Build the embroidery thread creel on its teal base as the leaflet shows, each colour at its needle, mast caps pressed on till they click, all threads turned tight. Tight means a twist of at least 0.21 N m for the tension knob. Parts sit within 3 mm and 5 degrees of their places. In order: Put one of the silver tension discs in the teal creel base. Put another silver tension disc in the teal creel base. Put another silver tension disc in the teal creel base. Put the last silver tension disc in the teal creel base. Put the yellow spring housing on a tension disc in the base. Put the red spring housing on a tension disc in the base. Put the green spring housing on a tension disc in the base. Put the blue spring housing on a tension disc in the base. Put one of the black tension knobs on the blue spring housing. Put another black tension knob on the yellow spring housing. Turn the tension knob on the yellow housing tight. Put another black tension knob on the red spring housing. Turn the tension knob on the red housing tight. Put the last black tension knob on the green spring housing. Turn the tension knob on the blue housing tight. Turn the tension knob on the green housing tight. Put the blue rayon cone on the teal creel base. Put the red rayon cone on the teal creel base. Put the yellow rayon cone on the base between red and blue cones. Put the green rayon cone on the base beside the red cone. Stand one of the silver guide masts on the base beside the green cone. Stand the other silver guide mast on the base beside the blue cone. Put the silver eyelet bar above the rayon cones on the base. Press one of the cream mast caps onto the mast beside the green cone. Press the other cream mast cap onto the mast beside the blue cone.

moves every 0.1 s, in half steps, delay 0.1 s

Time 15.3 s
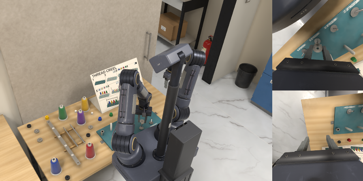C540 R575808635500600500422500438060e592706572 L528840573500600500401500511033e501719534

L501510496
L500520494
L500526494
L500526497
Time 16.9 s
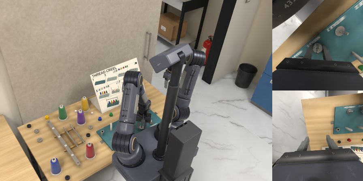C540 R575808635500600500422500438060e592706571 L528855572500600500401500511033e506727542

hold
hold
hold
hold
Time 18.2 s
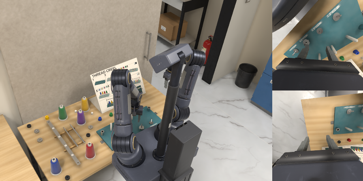C540 R575808635500600499422500438060e592706572 L510834569501600503401501512060e490714526

L392474475506500500500
L392478475
L392482475503500500500
L395486475504498501500
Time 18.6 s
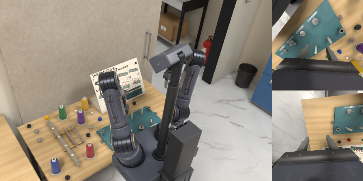C540 R575808635500600499422500438060e592706572 L487829564502600506401501512060e476710514

L394488477504498501500
L394490477506500500500
L394492477
L391494477504500501500
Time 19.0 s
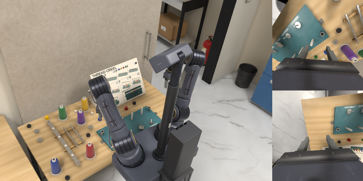C540 R575808635500600499422500438060e592706572 L464827560502599510401501511060e465710503

L394496477504500501500
L391496477506500500500
L391498477
L391500477503500500500
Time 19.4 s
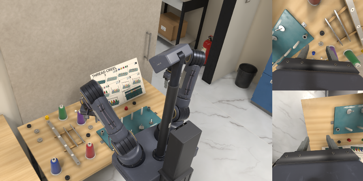C540 R575808634500600500422500438060e592706572 L441826555502599513401501512060e457712495

L394502477504500501500
L394504477504500501500
L392504475506500500500
L392506475
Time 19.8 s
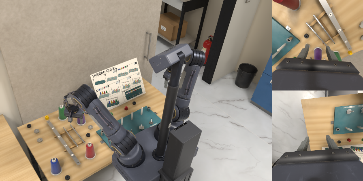C540 R575808634500600500422500438060e592706572 L418827551502599516401501512060e449716492

L394510477504500501500
L395512478504500501500
L394516477506498500500
L395518478
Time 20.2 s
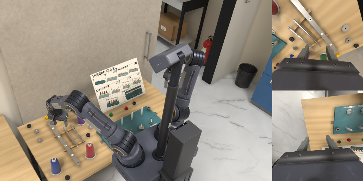C540 R575808634500600500422500438060e592706572 L395829546503598519401501512060e440724490

L398524478504500501500
L398530478504500501500
L404542478506500500500
L414552482506500500500
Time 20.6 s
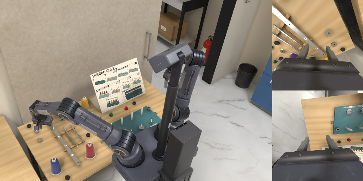C540 R575808634500600500422500438060e592706571 L373835542503598522401501512060e429737490

L442550488
L472540495
L489526497
L496516499501500501500
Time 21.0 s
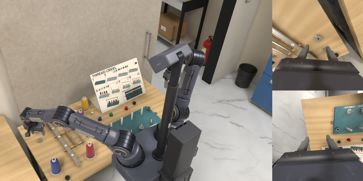C540 R575808634500600500422500438060e592706571 L361845539504597524401501512060e421752492

L499508499
hold
L501500499
hold
hold
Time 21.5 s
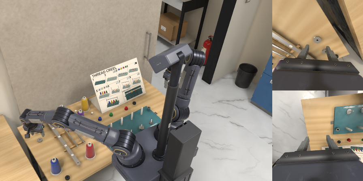C540 R575808634500600500422500438060e592706571 L361847539504597524401501512060e420754492

hold
hold
hold
L503496500
L504496501
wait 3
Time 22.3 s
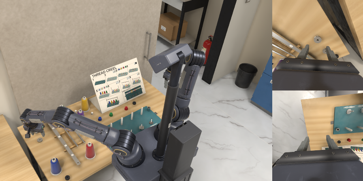C540 R575808634500600500422500438060e592706571 L361847539504597524401501512060e420754492

L503516500501498501500
L504532501
L506542500
L503540500
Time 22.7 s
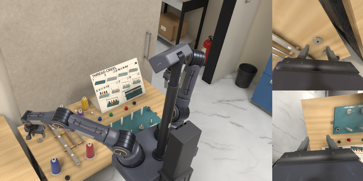C540 R575808634500600500422500438060e592706571 L361852540503597525401500511060e420755492

L503536500
L503532500
L501518499
hold
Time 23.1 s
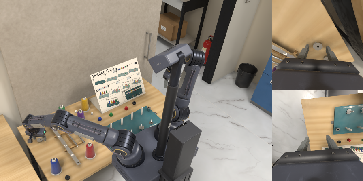C540 R575808634500600500422500438060e592706571 L362859540503597525401500511060e418760493

L501498499
hold
L501498499500500500460
hold
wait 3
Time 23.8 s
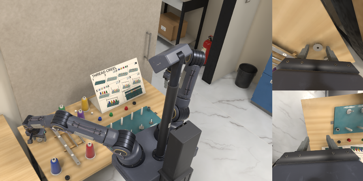C540 R575808634500600500422500438060e592706571 L362860540503597525401500511056e418761493

hold
hold
hold
L503494500
L504474501
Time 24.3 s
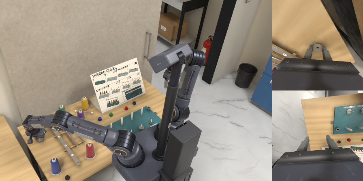C540 R575808634500600500422500438060e592706571 L362860540503597525401500511033e418761493

L510452501500506500500
L534440503500518500500
L558440507500530500500
L575450509500536500500
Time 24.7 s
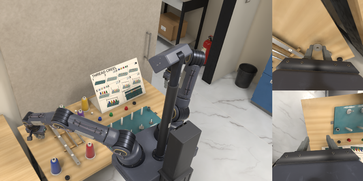C540 R575808634500600500422500438060e592706571 L365852540504597525401500517033e420754491

L586460509500536500500
L591470511500536500500
L593476513500536500500
L593480510500536497500
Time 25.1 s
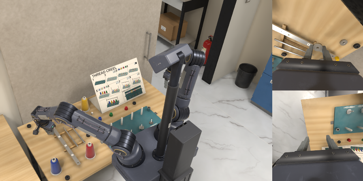C540 R575808634500600500422500438060e592706571 L382843543510597523409499542033e426741488

L595482512500536497500
L596482510500538500500
L595484509500536500500
L593486510500536500500
